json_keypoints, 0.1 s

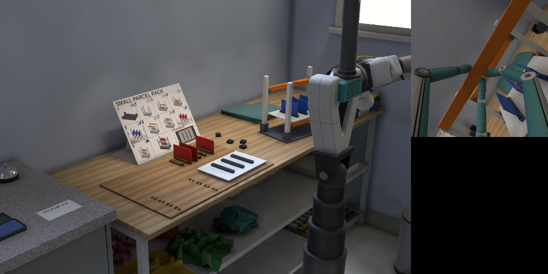R 401 -641 288, 93 -37 5, 5 -1 -100, 19, tips 0 -22 199, 8 10 197, -8 10 197. Base. Camera -753 1614 945, 60 -72 -36, -77 -64 0
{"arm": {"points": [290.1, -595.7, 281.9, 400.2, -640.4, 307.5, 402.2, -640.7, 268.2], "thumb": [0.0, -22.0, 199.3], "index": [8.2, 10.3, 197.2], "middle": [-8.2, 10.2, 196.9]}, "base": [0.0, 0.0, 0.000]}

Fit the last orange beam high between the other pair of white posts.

{"arm": {"points": [291.1, -595.3, 241.6, 401.3, -640.6, 260.3, 402.7, -640.8, 235.8], "thumb": [0.0, -12.4, 197.2], "index": [7.6, 3.8, 196.2], "middle": [-7.1, 3.7, 195.8]}}
